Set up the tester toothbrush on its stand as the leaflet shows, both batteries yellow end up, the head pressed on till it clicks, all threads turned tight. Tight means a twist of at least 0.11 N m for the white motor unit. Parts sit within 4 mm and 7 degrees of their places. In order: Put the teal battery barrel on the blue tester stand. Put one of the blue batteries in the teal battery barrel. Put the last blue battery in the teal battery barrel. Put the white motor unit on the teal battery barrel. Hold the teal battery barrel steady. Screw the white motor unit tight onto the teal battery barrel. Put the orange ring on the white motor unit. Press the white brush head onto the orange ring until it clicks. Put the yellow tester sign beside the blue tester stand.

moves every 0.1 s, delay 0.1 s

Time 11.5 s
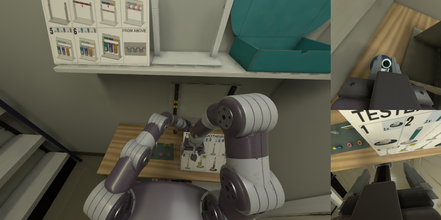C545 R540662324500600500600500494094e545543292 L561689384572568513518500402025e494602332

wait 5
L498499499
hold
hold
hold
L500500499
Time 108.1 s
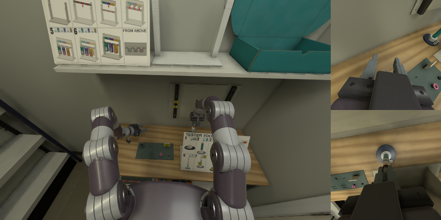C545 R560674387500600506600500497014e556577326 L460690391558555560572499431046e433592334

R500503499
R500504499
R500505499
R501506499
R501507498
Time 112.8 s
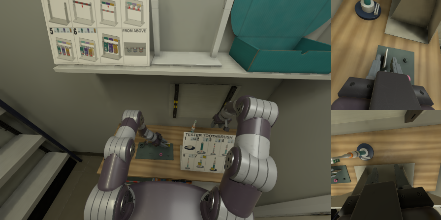C545 R594660373499598520600500503046e573562311 L506709361571571495496497400030e462602341

hold
L499499499500500500470
hold
L500499499
hold
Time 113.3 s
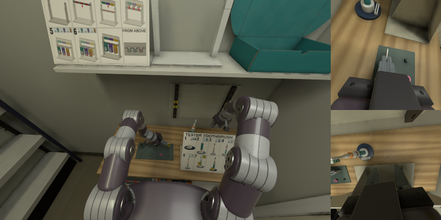C545 R594660373499598520600500503046e573562311 L506709361571571495496498400003e462602341

hold
hold
L500493499
L501487500
L509487502501501499500
L519490505502501498500
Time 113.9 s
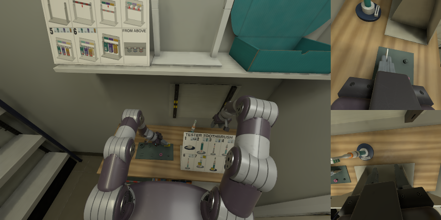C545 R594660373499598520600500503046e573562310 L506706361570571495496498400003e462600340

L531491510502500497500
L541492514503499496500
L545494514503499496500
L546495514503499496500
L546496514504499496500
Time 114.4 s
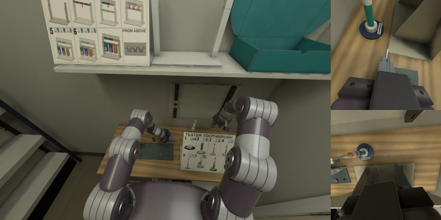C545 R594660373499598520600500503046e573562311 L524702367574567497495501400003e474601339

L546497513504499496500
L547497512504499496500
L546498509504499496500
L540499505503499496500
L530501502502499497500
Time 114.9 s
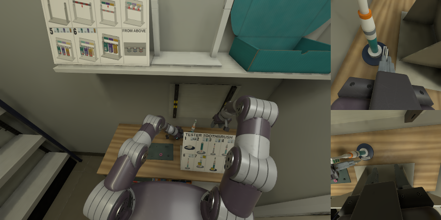C545 R594660373499598520600500503046e573562310 L551701374578562502496508400003e488609336

L516502501502499498500
L504503499
hold
L498500499
hold
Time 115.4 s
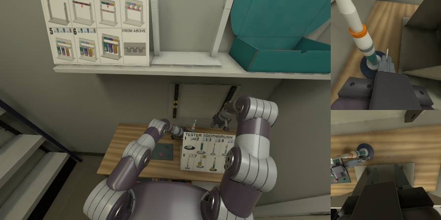C545 R594660373499598520600500503046e573562311 L559703375580560504497510401003e492614334

hold
hold
hold
L498499499
hold
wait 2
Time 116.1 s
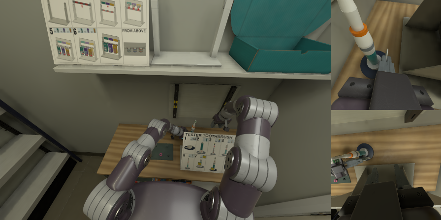C545 R594660373499598520600500503046e573562311 L559703375580560504497510401003e492614334

L499500498
L498502497
L498503496
L498504497501499499500
L498504498
L499503499499500500500
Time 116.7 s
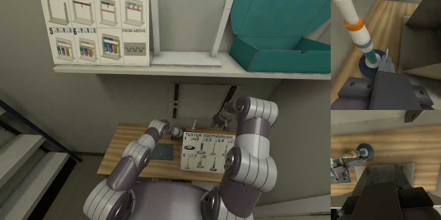C545 R594660373499598520600500503046e573562311 L559705374580559505498511401003e492615334

L499502500498500500500
L498502500497500500500
R499499499 L498502500496500500500
L497503501495500501500
L499499499500500500500
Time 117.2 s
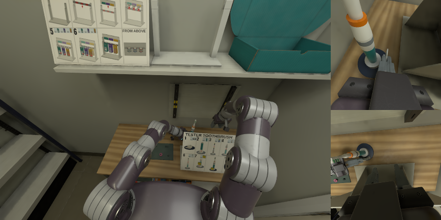C545 R594660373499598520600500503046e573562311 L559706375580559501498505400003e491618334

hold
hold
hold
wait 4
L499499500
hold
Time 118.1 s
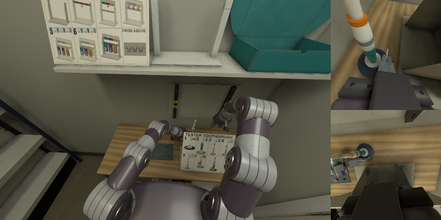C545 R594660373499598520600500503046e573562311 L559706375581559502498506400003e491618334

L499500500
L499501499
L499501499499499500500
L498501500498499500500
L497501500497500501500
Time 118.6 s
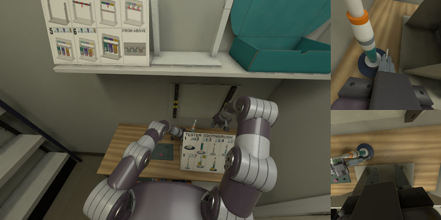C545 R594660373499598520600500503046e573562310 L559706375580559502498505400003e491619334

L497500500496500502500
L499499501497500503500
L500500500498500505500
L500501500499499505500
L501502499500499505500
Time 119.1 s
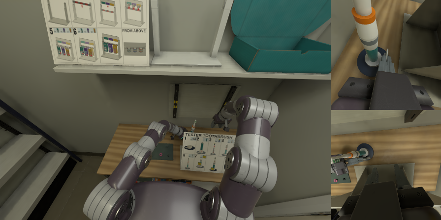C545 R594660373499598520600500503046e573562311 L558707375577564498498499400003e491620334

L501503499501500506500
L501502499500500505500
hold
hold
L499499499
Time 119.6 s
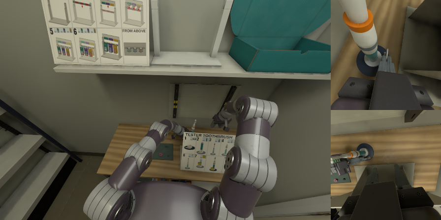C545 R594660373499598520600500503046e573562311 L559708376571570498498498400003e493619333

hold
hold
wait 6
L499499499500500500511
hold
hold
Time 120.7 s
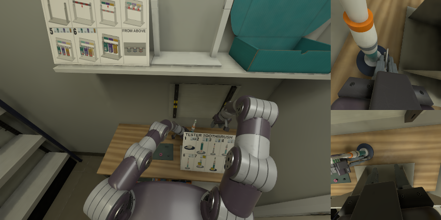C545 R594660373499598520600500503046e573562311 L559708375571570498498498400013e493619333

hold
L497496499
L490491499
L483485499501500500503
L478480499
L474475499500500500512
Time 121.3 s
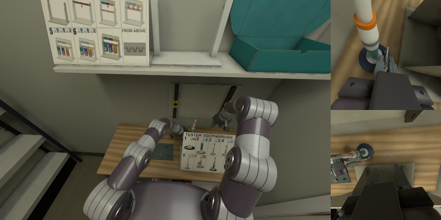C545 R594660373499598520600500503046e573562310 L555705376571570498499499400017e492614334

L468470499
L464466499499501500513
L463467499
L467471499500501501505
L476478499
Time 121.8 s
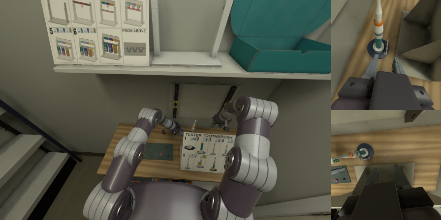C545 R594660373499598520600500503046e573562310 L538689376572570499499499400041e482594336

L485486499
L493494499499500500500
L497498499
hold
hold
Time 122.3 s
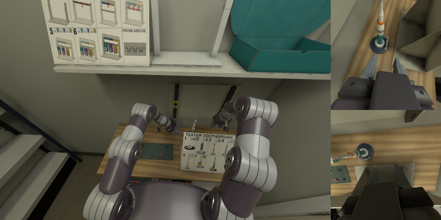C545 R594660373499598520600500503046e573562311 L531683376571570498499499400046e477588335

hold
hold
hold
hold
hold
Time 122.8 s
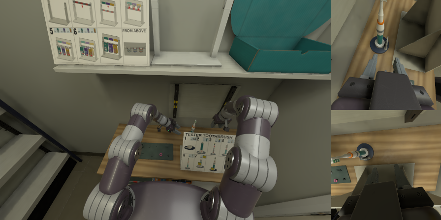C545 R594660373499598520600500503046e573562310 L531682376571570498499499400046e477588335

hold
hold
hold
hold
hold
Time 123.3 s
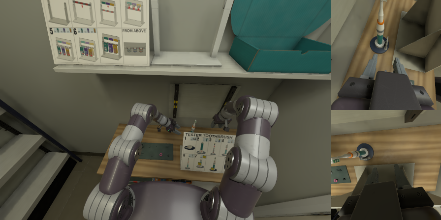C545 R594660373499598520600500503046e573562310 L531682376571570498499499400046e477588335

done
